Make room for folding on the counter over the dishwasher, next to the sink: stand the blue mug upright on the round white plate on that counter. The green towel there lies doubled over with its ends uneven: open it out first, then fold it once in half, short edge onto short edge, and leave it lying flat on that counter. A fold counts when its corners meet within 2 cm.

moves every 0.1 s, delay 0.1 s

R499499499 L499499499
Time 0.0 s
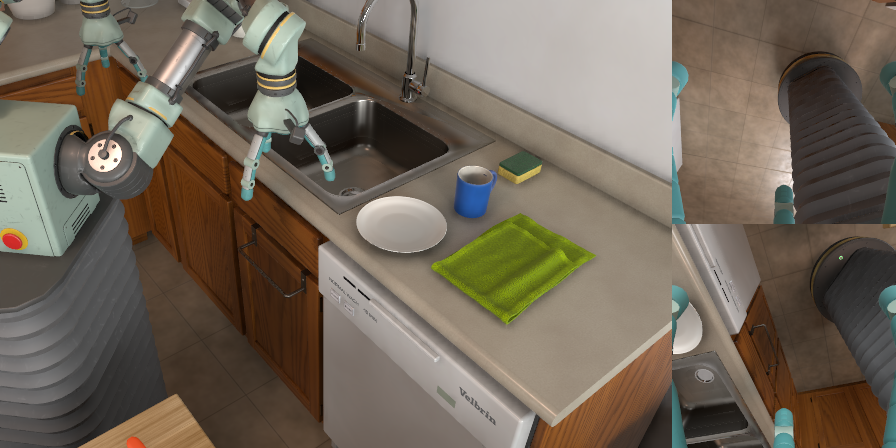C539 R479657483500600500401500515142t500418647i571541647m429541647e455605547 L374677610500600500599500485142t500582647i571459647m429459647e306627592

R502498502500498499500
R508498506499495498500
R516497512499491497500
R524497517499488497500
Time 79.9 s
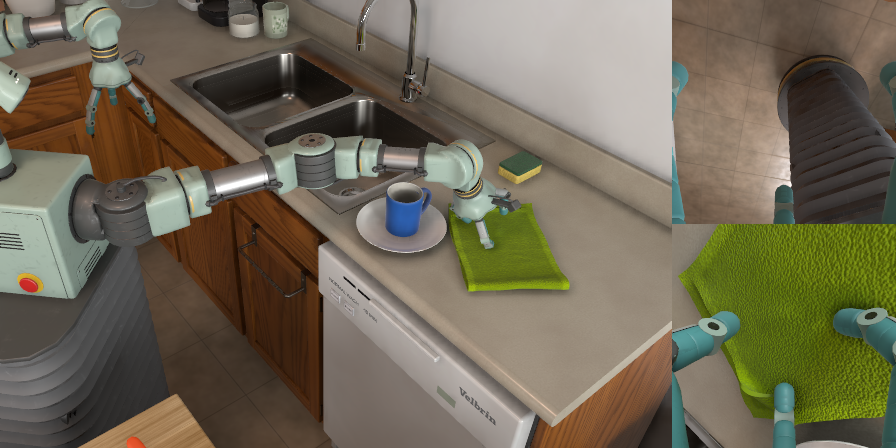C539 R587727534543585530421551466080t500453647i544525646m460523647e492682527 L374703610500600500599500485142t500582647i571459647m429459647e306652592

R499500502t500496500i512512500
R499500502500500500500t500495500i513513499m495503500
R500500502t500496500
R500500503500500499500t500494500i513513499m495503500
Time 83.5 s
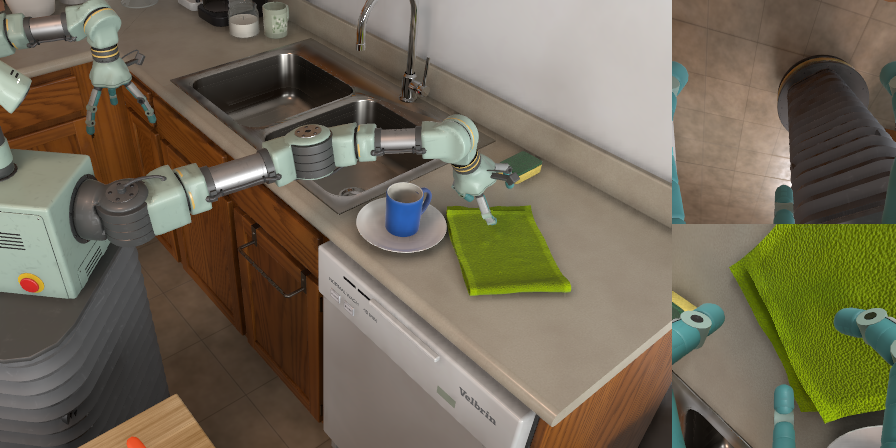C539 R589719544549583527424555466082t500446647i540523647m459524647e491679530 L374703610500600500599500485142t500582647i571459647m429459647e306652592

R504498506501501495500t500508500i497498500
R504498505501501495500t500500499i498499500m502499500
R504498505t500507499i488493498m511494498
R504498505500501496500t500504500i499500500m501500500
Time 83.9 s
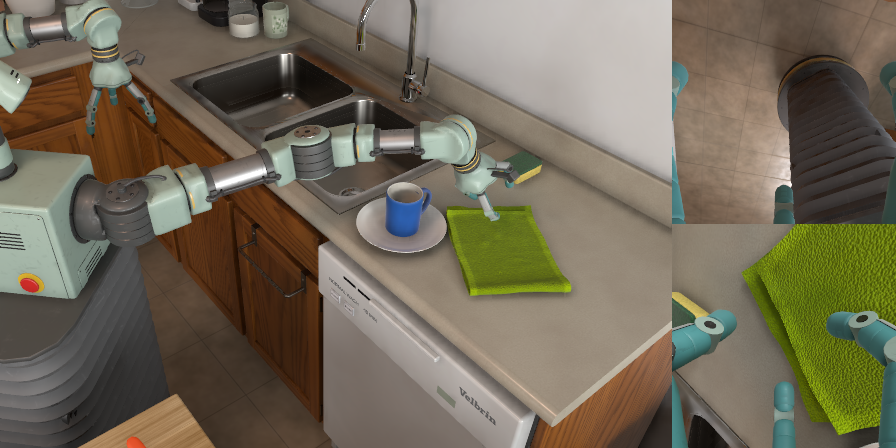C539 R592719547553580527427559467070t500453646i535520646m465521646e490680531 L374703610500600500599500485142t500582647i571459647m429459647e306652592

R503498505500501496500t500508499i493496498m507496498
R503498505500501496500t500501501i505503501m495502501
R502498505501501496500t500499500
R502498504t500498500i505503501
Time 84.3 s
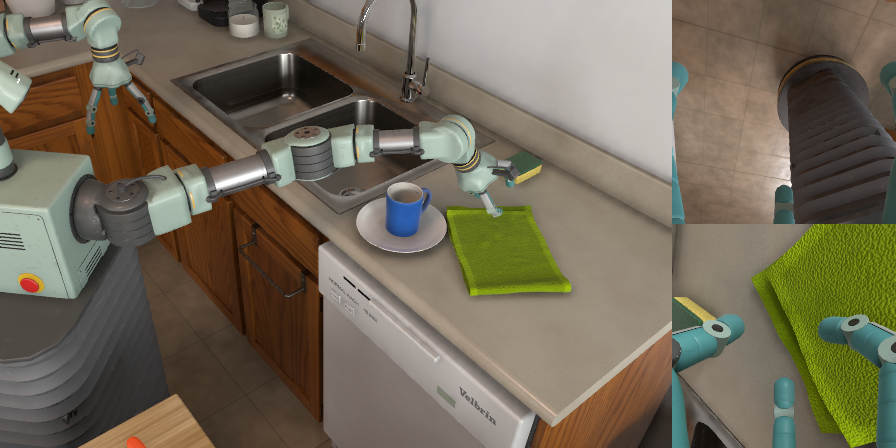C539 R594719549557578526429562468066t500457647i535520647m465520647e490680532 L374703610500600500599500485142t500582647i571459647m429459647e306652592

R501498503
R500498502500500498500
hold
R499498500
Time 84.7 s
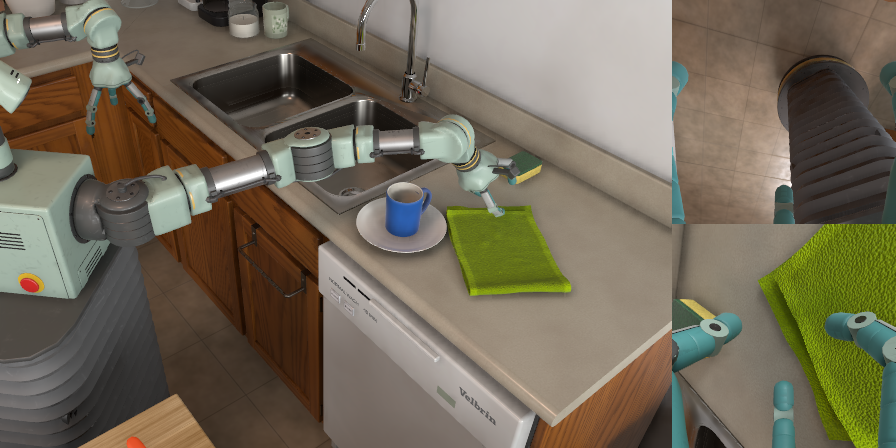C539 R595719550558577526430564468070t500457646i537522647m463521647e490681532 L374703610500600500599500485142t500582647i571459647m429459647e306652592

hold
hold
hold
R496504496500507501500t500502501i498499500m502499500
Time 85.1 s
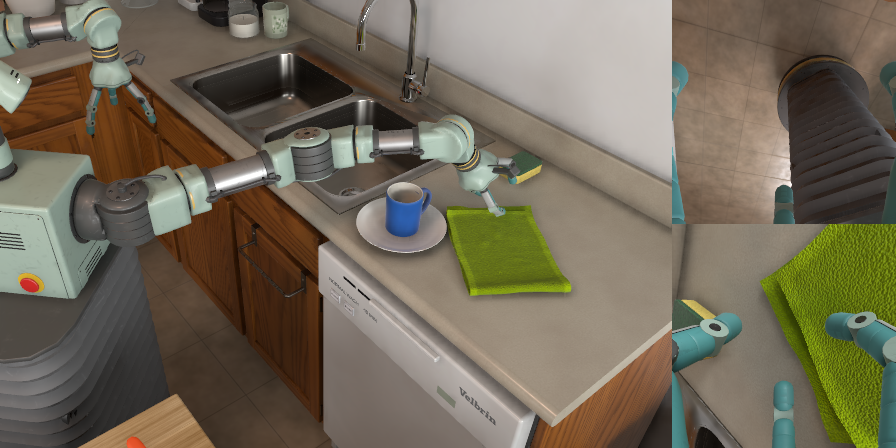C539 R595719550559577526430564468070t500457646i537522647m463521647e490681532 L374703610500600500599500485142t500582647i571459647m429459647e306652592

R494510493500514502500t500504500i494496499m506497499
R493516493499516503500t500502500i499499500m501500500
R494517494499513502500
R495516495499508501500
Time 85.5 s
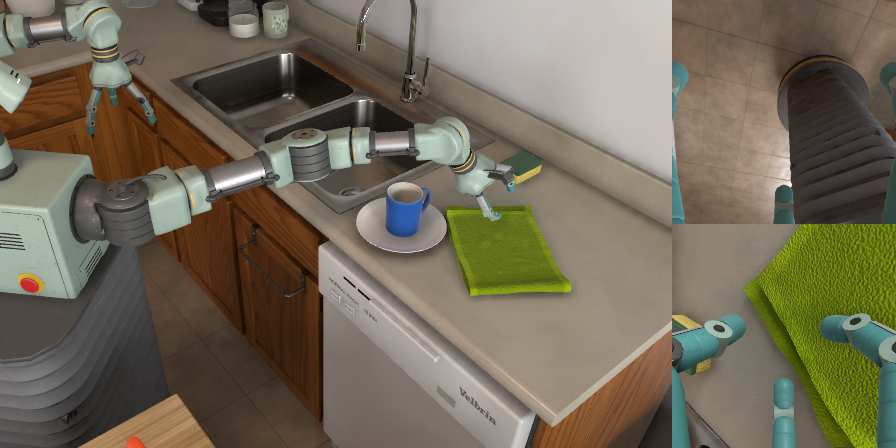C539 R594724548560578517425562478065t500459647i535520647m465520647e488684536 L374703610500600500599500485142t500582647i571459647m429459647e306652592

R497513497500504501500
R498508497
R498503498
hold
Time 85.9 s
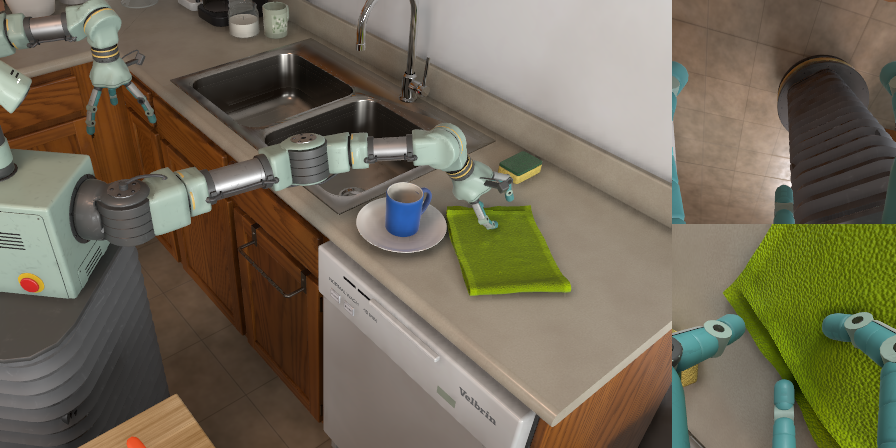C539 R593727548560579515423562481066t500459647i535520647m464521647e488687536 L374703610500600500599500485142t500582647i571459647m429459647e306652592

Rt500503500i498499500m502499500
R498499498t500505499i493497498m507496498
R498499496t500503500i497499500m503498500
R497499495t500504499i494498499m506497499
R497499495t500512497i486493496m514492496
